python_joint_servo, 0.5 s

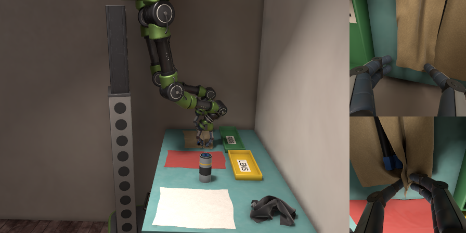R joints -19 5 68 23 -108 34, 369 -77 825, -3 1 -100, 97 -25 -3, 8, tips 0 -13 146, 12 12 146, -12 12 146. L joints -7 4 74 -4 -108 -8, 443 178 844, 17 -5 -98, -95 25 -17, 68, tips 0 43 146, 12 -42 147, -12 -42 146. Torso joints 812. Base. Camera -136 -1674 1491, 19 94 -28, 98 -20 -1
right.servo_j([-0.330, 0.080, 1.191, 0.399, -1.886, 0.589])
right.gripper.move(0.008)
right.move_thumb(0.000, -0.013, 0.146)
right.move_index(0.012, 0.012, 0.146)
right.move_middle(-0.012, 0.012, 0.146)
left.servo_j([-0.129, 0.078, 1.288, -0.066, -1.882, -0.134])
left.gripper.move(0.068)
left.move_thumb(0.000, 0.043, 0.146)
left.move_index(0.012, -0.042, 0.147)
left.move_middle(-0.012, -0.042, 0.146)
torso.move(0.812)
base.move(0.000, 0.000, 0.000)

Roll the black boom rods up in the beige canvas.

right.servo_j([-0.331, 0.078, 1.203, 0.402, -1.895, 0.595])
right.gripper.move(0.000)
right.move_thumb(0.000, -0.007, 0.145)
right.move_index(0.012, 0.008, 0.146)
right.move_middle(-0.012, 0.008, 0.146)
left.servo_j([-0.128, 0.077, 1.287, -0.065, -1.877, -0.133])
left.gripper.move(0.069)
left.move_thumb(0.000, 0.044, 0.146)
left.move_index(0.012, -0.041, 0.146)
left.move_middle(-0.012, -0.043, 0.146)
